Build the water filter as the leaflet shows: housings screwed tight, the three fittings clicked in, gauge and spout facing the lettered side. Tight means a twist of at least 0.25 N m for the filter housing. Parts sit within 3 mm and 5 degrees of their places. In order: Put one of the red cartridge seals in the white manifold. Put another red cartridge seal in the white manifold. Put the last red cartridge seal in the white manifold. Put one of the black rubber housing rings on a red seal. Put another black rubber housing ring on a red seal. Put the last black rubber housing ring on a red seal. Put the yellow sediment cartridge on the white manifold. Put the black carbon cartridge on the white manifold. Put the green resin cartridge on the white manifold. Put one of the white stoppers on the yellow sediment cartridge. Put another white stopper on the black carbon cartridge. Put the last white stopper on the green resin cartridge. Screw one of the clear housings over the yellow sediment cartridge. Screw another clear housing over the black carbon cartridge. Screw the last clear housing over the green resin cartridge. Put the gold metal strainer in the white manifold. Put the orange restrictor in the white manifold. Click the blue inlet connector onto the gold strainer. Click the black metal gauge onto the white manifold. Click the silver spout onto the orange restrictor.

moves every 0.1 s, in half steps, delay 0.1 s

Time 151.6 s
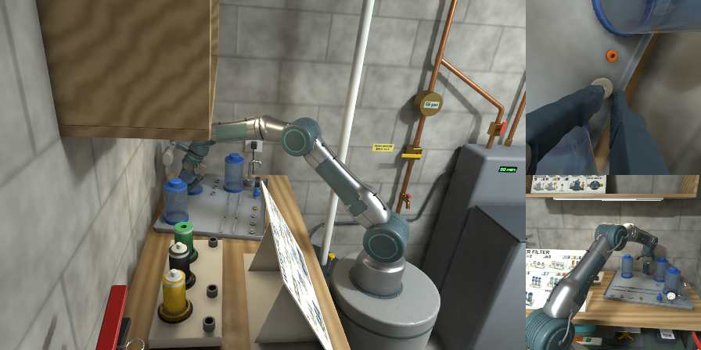C525 R425667557460591495409460488014e534588518

hold
hold
R502496498500500500510
hold
R502498500
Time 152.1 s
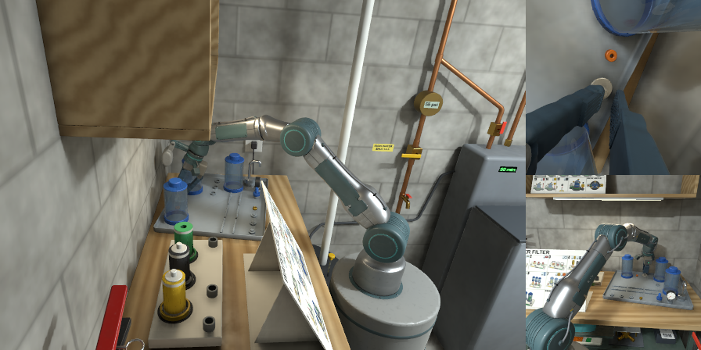C525 R424667557460591495409460488015e534588518

hold
hold
hold
R502492498
R498482498
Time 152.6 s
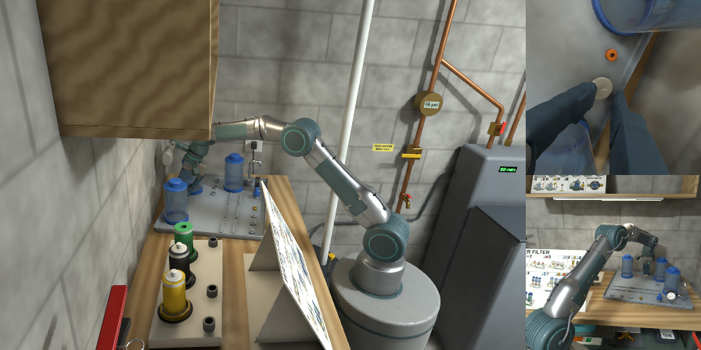C525 R424667557460591495409460488024e534589518

R496480498
hold
hold
hold
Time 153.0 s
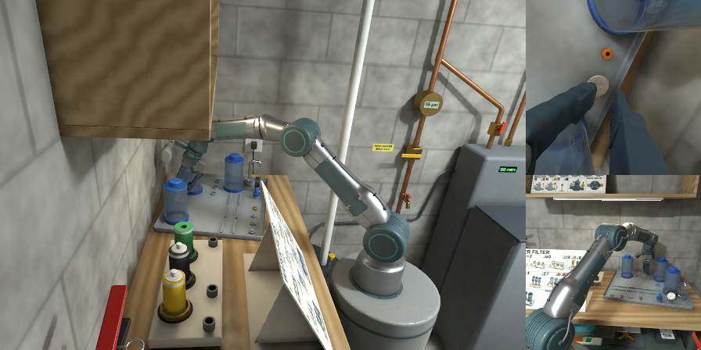C525 R424665557460592495409460488024e533589518

hold
R502510498500500502500
R502522498
R502530498
R502530498
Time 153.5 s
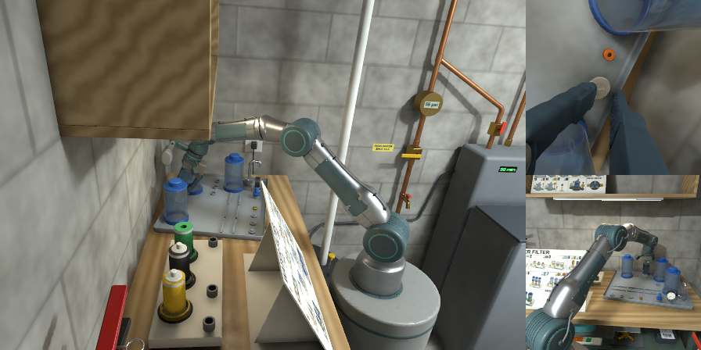C525 R424668557459591495410459488024e533589518

R502524498
R504514499
R504506499
hold
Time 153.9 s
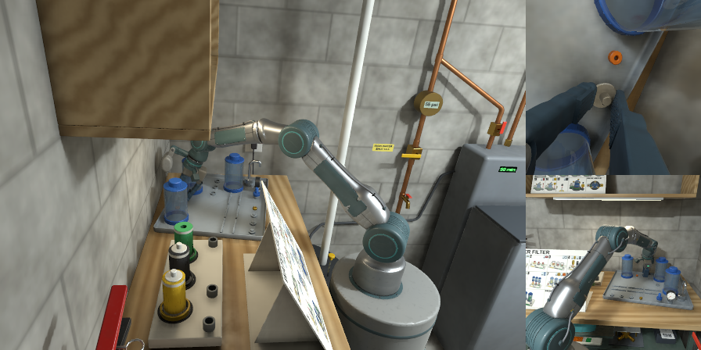C525 R424673557459591495410459488024e533590519

hold
R502496500500500500490
hold
R502498498
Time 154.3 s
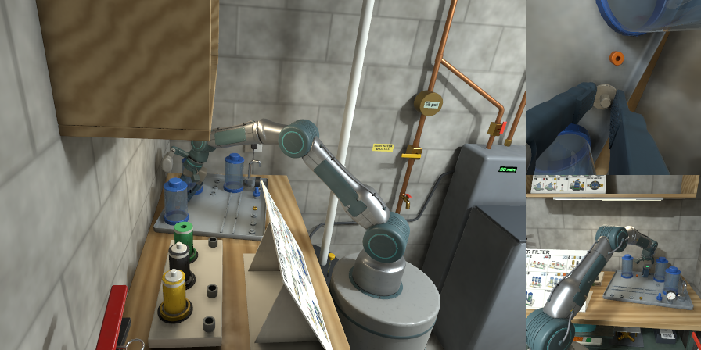C525 R424673557459591495410459488024e533590519

hold
hold
hold
R502490500
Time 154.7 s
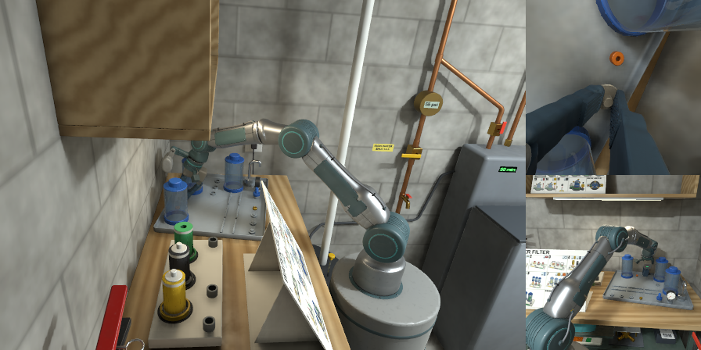C525 R424673557459591495410459488014e533590519

R502480500
R502472498
R502466498
R502472498
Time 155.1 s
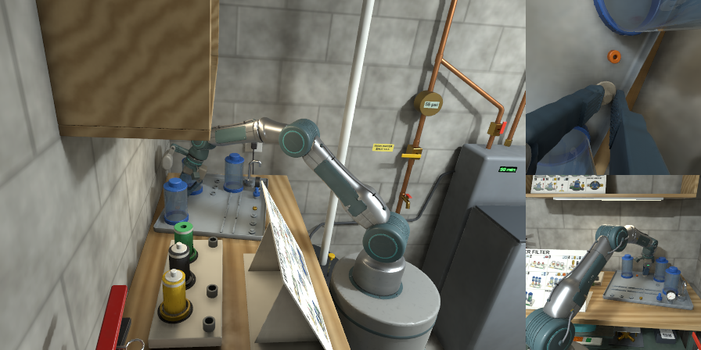C525 R424669557459591495410459488014e533589518

R502486498
hold
hold
R502496498500500500510
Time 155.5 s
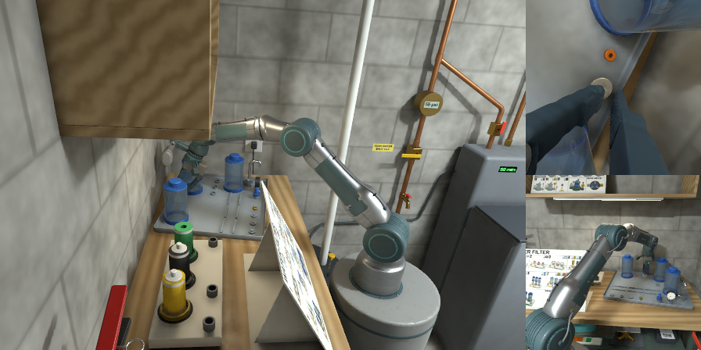C525 R424667557459591495410459488014e534589518

hold
hold
hold
hold
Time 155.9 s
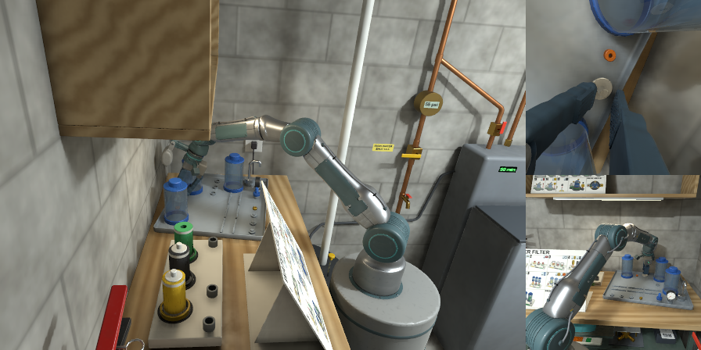C525 R424667557459591495409459488024e534589518

hold
R500492500
R498484500
R498482498
hold
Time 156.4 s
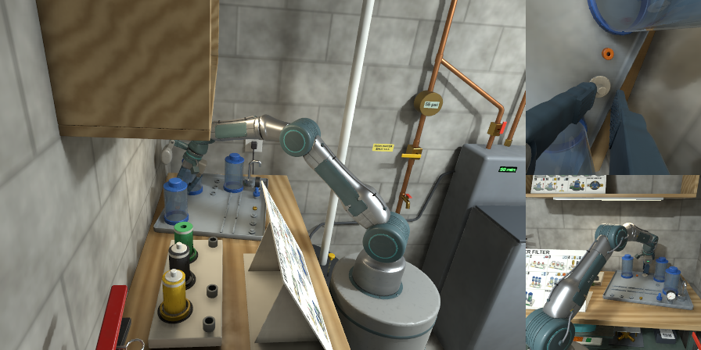C525 R424665557460591495409459488024e534589518

hold
hold
R502474500
R502448500
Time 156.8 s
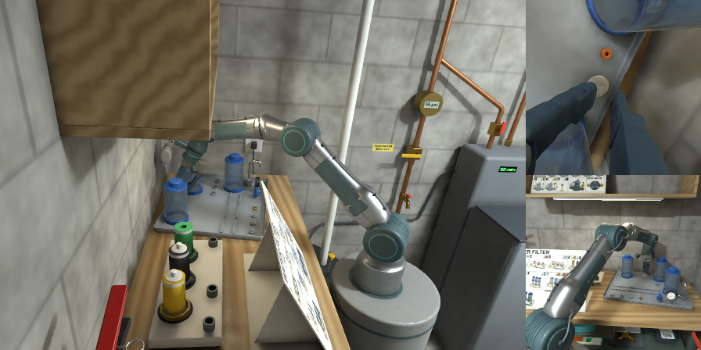C525 R423663557460591495409459488024e534588518

R503416504504496501500
R505396511510488501508
R507390523520478499500
R508404536529468497515
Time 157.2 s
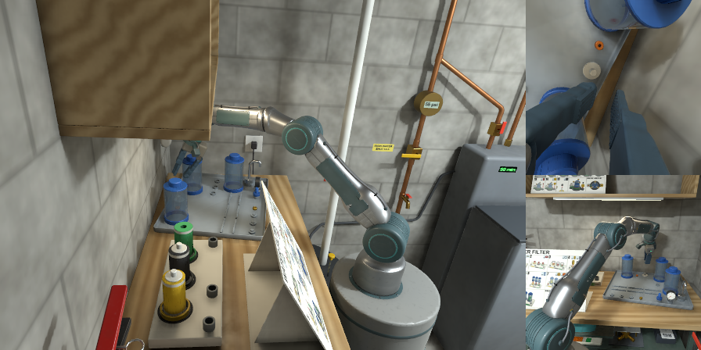C525 R424642560460591498411460477024e535587518

R509436543533460497500
R510462545537456496509
R510474545539456494500
R510478546538458492507
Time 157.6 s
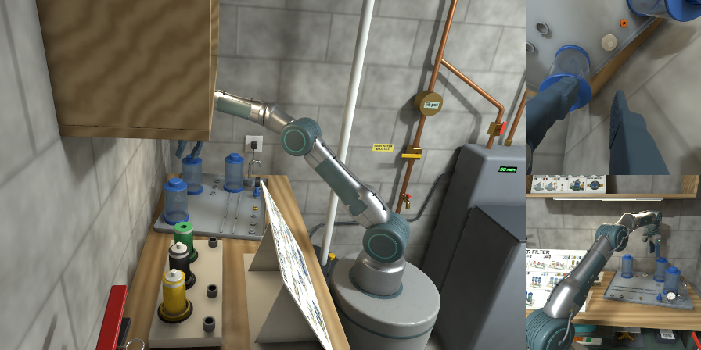C525 R426632569461592511423474441047e534589519

R511484545536460492500
R511490541533462490503
R509498531525470491500
R507510520518482493500
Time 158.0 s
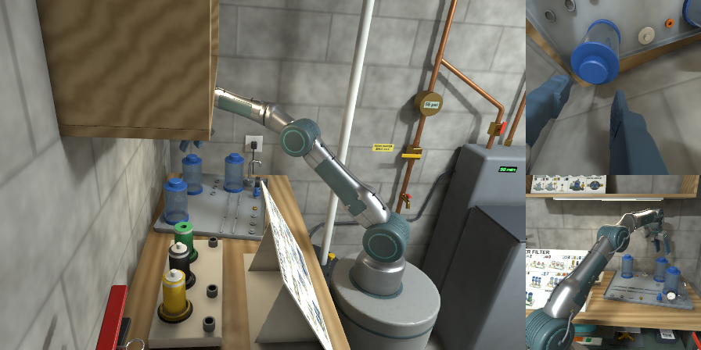C525 R427630578463590521443495418057e534590521

R504508509510492497500
hold
hold
hold
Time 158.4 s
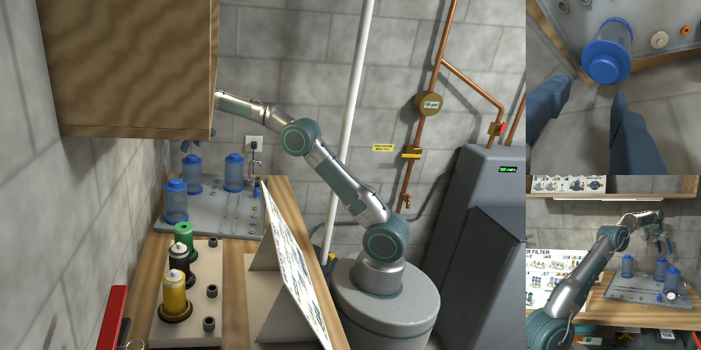C525 R427632580463590524446500416057e534589520

hold
hold
R506512494
R507526493500498500500
R507532496
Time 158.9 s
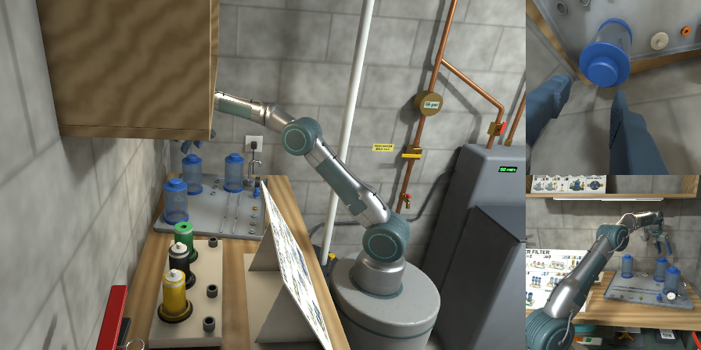C525 R428635579463590524446500416057e535588519

R504532500
R504526500
R504516500
R503506498
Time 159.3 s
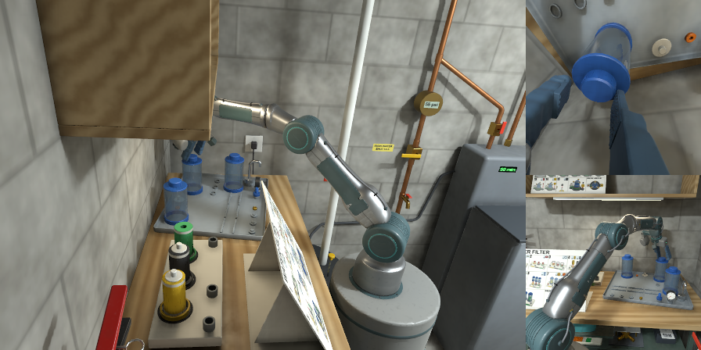C525 R428641579463590524446500416057e536586519

hold
hold
R502498499500500500474
hold
hold
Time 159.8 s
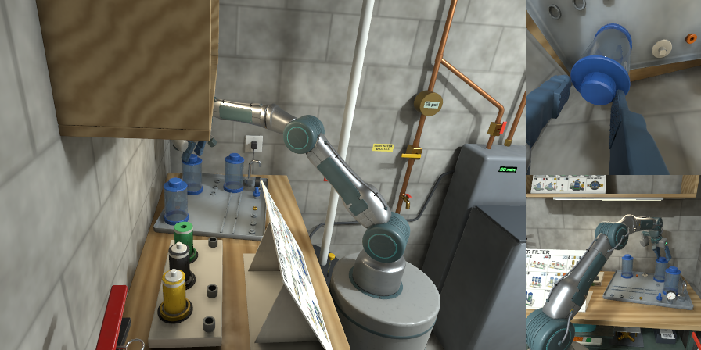C525 R428641579463590524446500416052e536587519

hold
R502496499
R502490499
R503482498
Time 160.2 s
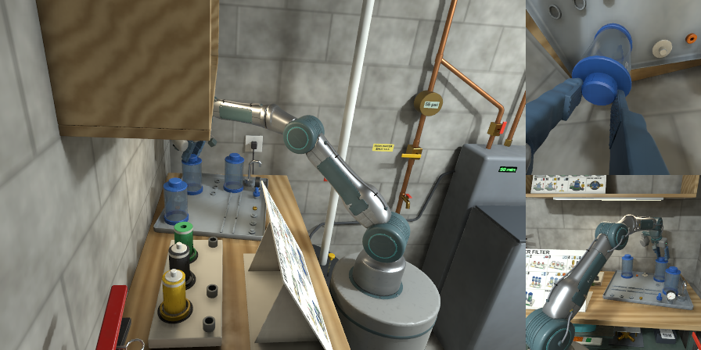C525 R428641580463590523446500416041e536587519

R503472498
R503470498
R503480498
R502490496
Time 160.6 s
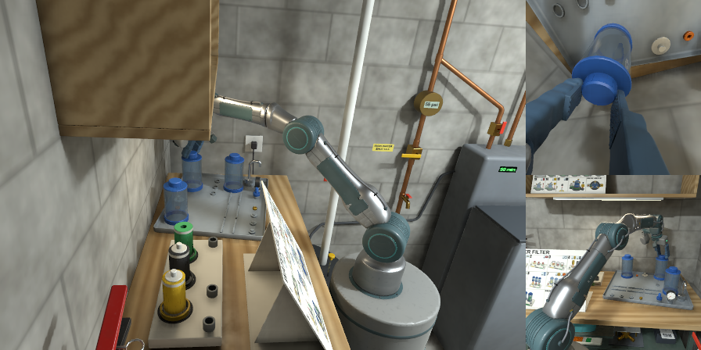C525 R428637580463590523446500416041e536587520

hold
hold
R511478491
R525464479
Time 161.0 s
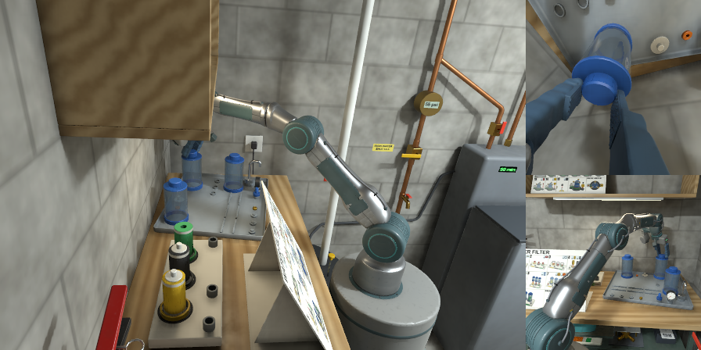C525 R428636579463590523446500416041e537586519

R553468457
R576488437
R587504425500500500500
R586516426
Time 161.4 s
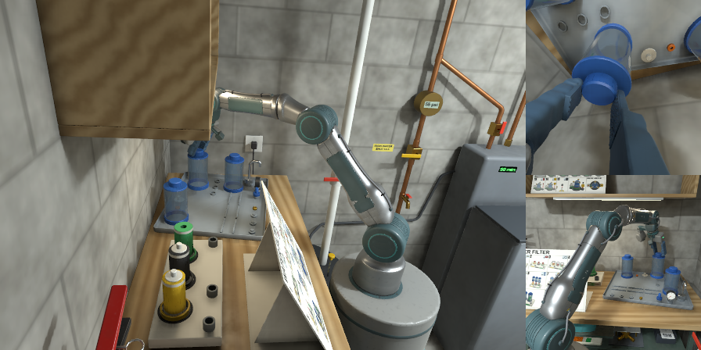C525 R441632569462589524446500416041e553569509

R572526438497500499500
R554528454
R532528472
R514524489
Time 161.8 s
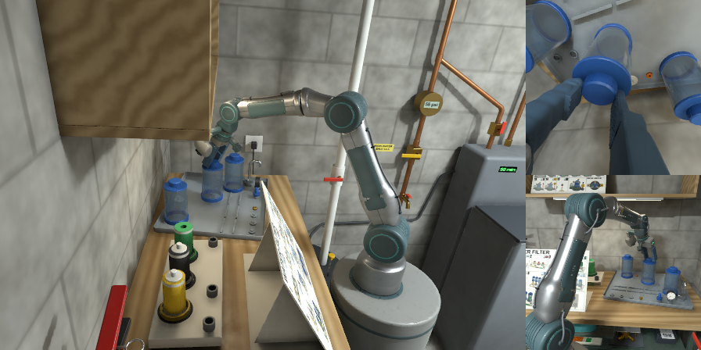C525 R454638557461589523446499416041e563561502

R505514497
hold
R503496498
R502496499
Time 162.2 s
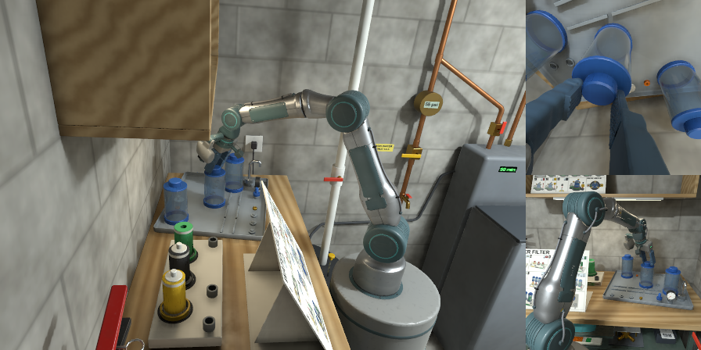C525 R455641556462590523446499416041e563561502

hold
hold
R502496499500500500510
hold
hold
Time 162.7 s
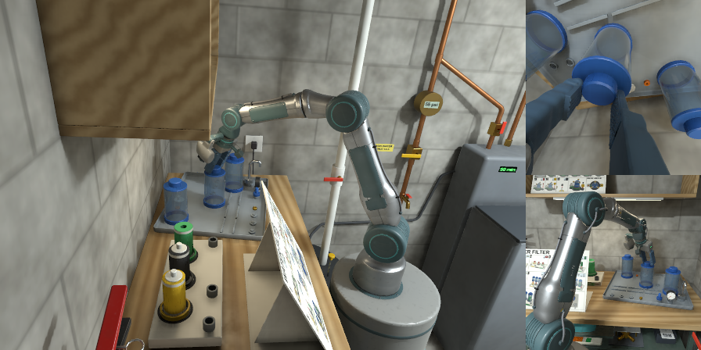C525 R455641556462590523446498416041e563561502

hold
hold
hold
R503496498
R501492494
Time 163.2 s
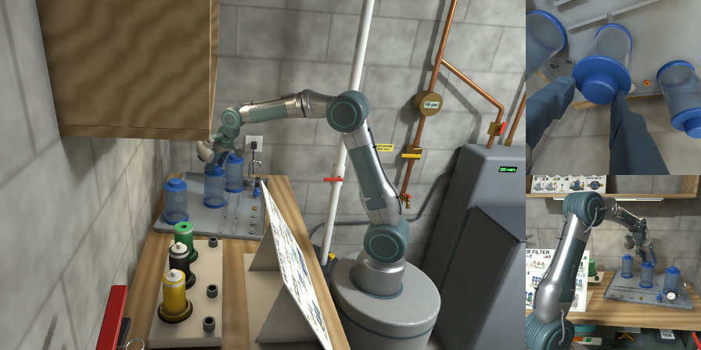C525 R455641556462590523446499416051e563561502

R500482493
R500464496500502500500
R494452499495512503497
R486458500487530509500
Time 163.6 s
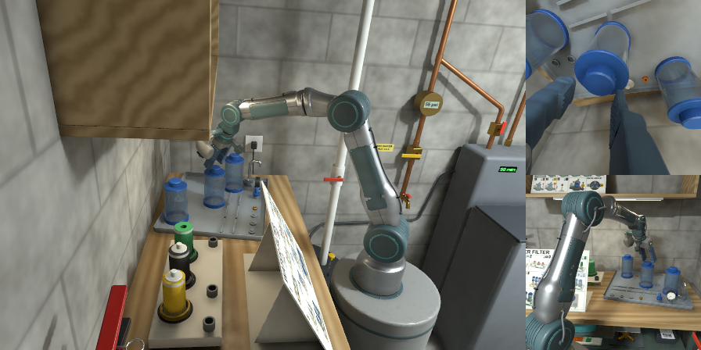C525 R454634556462590523443497418051e564561501

R476472500479542512494
R472486501476548512500
R472494501476550514500
R472498502477552515500
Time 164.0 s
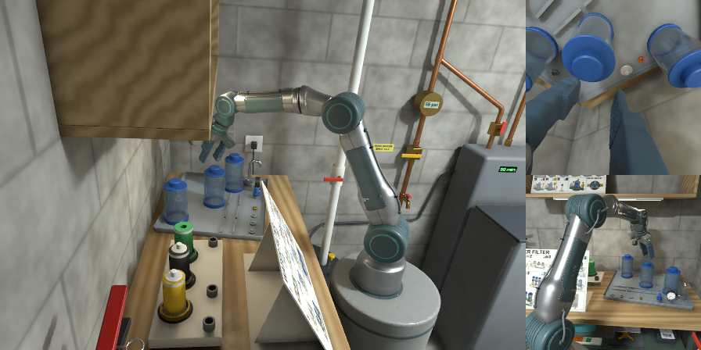C525 R448631556462590521419479445046e559564503

R473498503476552514495
R473498502475550513500
R473498501475550514497
R471498501477550514500
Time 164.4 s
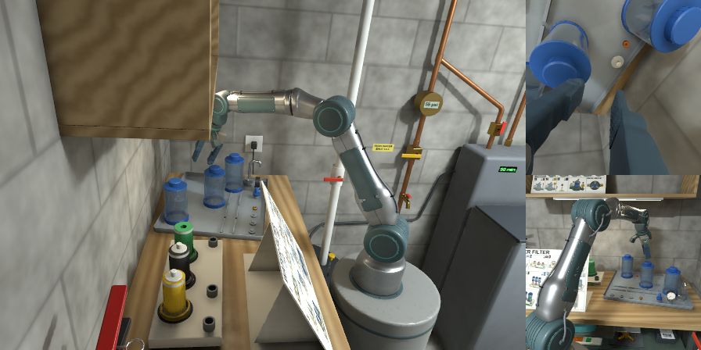C525 R442631557461590519408464485037e553567505

R472498502477550512497
R472498501476550513500
R472498502476550513497
R473498500476550512500
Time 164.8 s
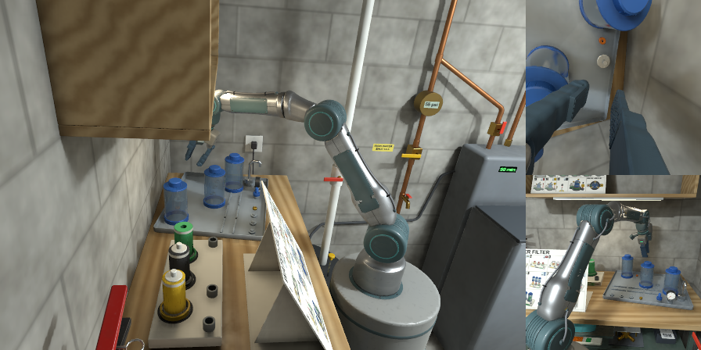C525 R435631557460590518414456527031e548572507

R473498501474550511500
R471498500475552512500
R473500502476552511495
R473506500477550512500
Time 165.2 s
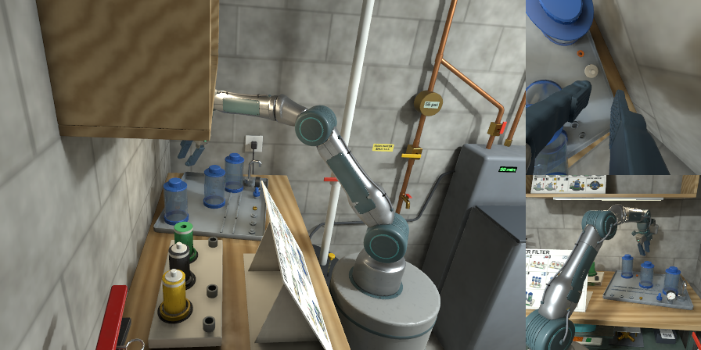C525 R428631558460590517436460566026e542577509

R474526501477548510500
R477568501479540508500
R483602500484530508500
R493614500492518505500
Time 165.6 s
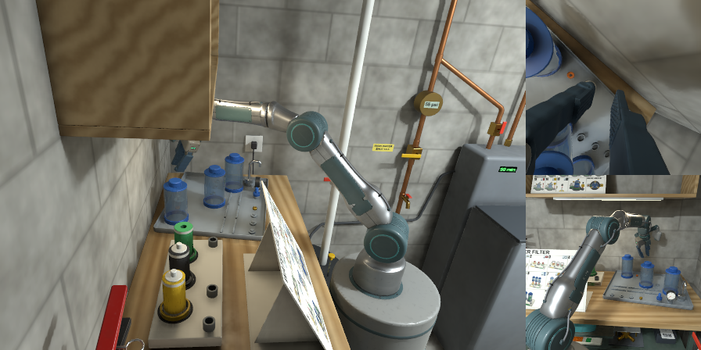C525 R423645558460590515462469587026e537582511

R500604500498508503497
R501578498
R504548497
R504520497
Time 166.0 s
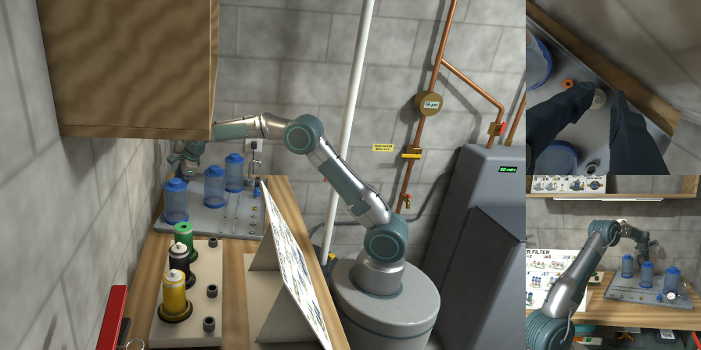C525 R423663558459590516466469589023e535584512

R503504499
hold
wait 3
R502510501
R501522503
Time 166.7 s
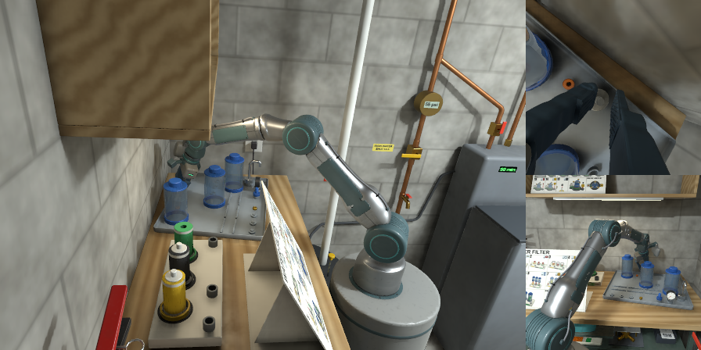C525 R423665558459590516466469589023e534585512

R501530503
R502530501
R503524499
R504514497
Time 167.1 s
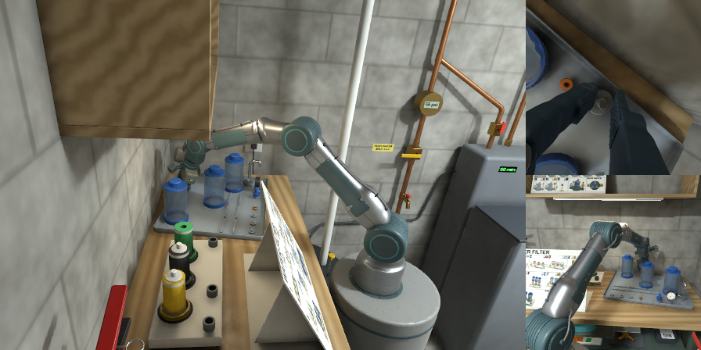C525 R422672558459590516466469589023e533587513

R504506497
hold
hold
R503498499501500498490
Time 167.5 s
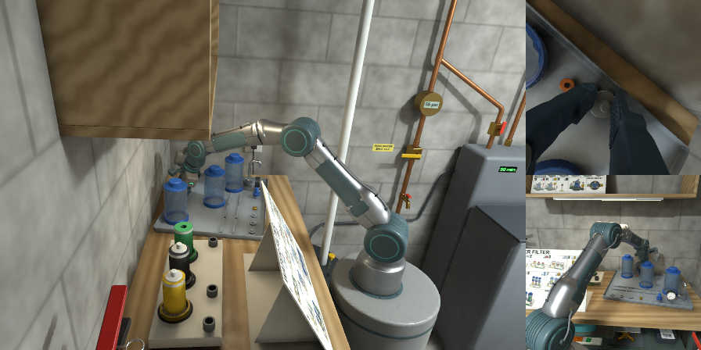C525 R423673558459590516466469589024e533587513

R503498499501500498490
R501498498500500500490
R503498499500500500491
hold
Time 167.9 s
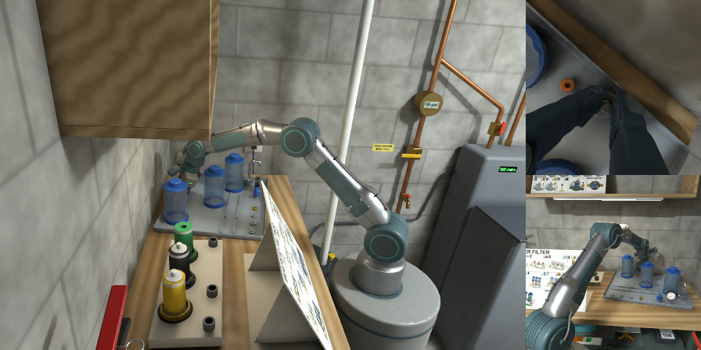C525 R423673558459590516466469589013e533587513

hold
R501490498
R501480498
R503472499
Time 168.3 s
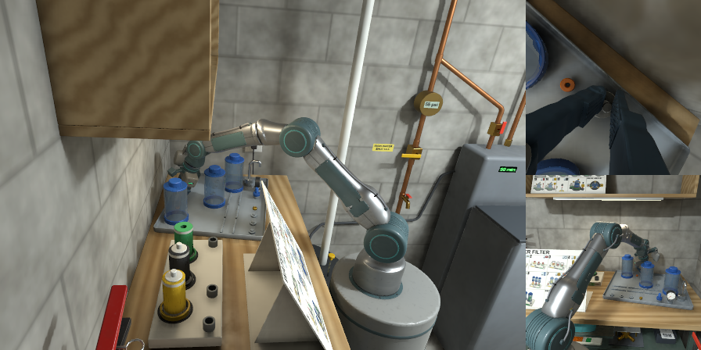C525 R423672558460590516465469589012e533586513

R502466501
R502470501
hold
hold
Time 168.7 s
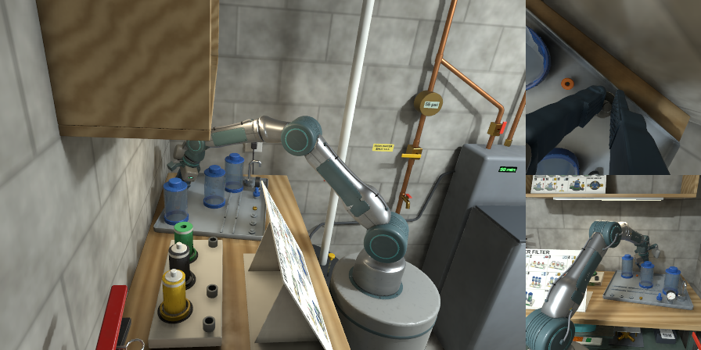C525 R423667558460590516465469589012e534585512

hold
R501474498
R501446498
R503412499
